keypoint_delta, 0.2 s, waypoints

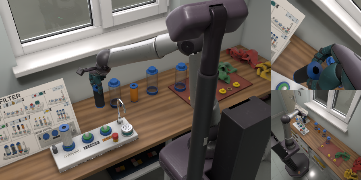R -204 792 1056, 0 100 0, -47 0 88, 39, tips 15 18 124, 24 73 125, 7 73 125, -10 43 56, -22 42 51. Base. Camera 1868, -2 61 79, 100 4 0

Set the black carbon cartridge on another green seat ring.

R435570421493500511507500485t501511498i499494499m500494498r500500500l501498501 B500500500
